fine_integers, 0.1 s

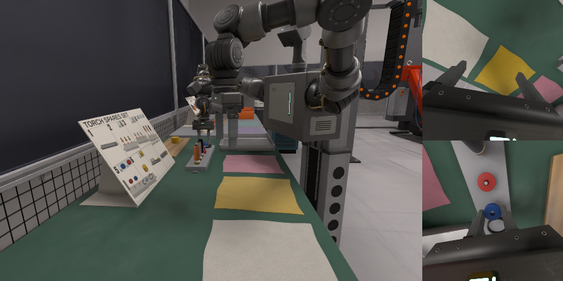R 448 -217 64, -1 0 -100, 95 -32 -1, 36. L 504 383 216, 0 0 -100, 0 -100 0, 110. Base. Camera 667 945 349, -21 -95 -23, -97 22 -3
44842,-21730,6416,-25490,-18222,88,3552,50380,38347,21634,31415,-18,-8,11000,0,0,0

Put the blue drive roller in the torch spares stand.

44734,-21793,6202,-25491,-18220,85,0,50380,38336,21641,31415,-18,-6,11000,4,1,4
